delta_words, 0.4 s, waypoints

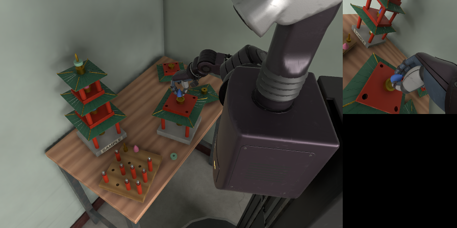R 30 701 758, 0 100 0, -86 0 51, 15, tips 12 26 104, 20 53 105, 5 53 105, -8 35 47, -18 35 43. Base. Camera 1703, 0 74 68, 100 0 0

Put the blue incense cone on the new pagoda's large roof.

R right 7 down 19 away 6 cw 4 close 15t501511497i499495498m500496498r500499501l500499501 B500500500
